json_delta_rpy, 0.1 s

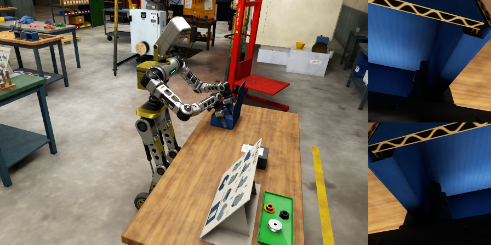R 511 -10 24, 42 -1 -91, 5 100 1, 13. L 523 218 29, 44 -2 -90, 6 100 0, 9. Base. Camera 766 -1634 887, -29 84 -47, 94 34 4

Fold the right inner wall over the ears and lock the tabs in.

{"right": {"grip": 0.11}, "left": {"grip": 0.00}}
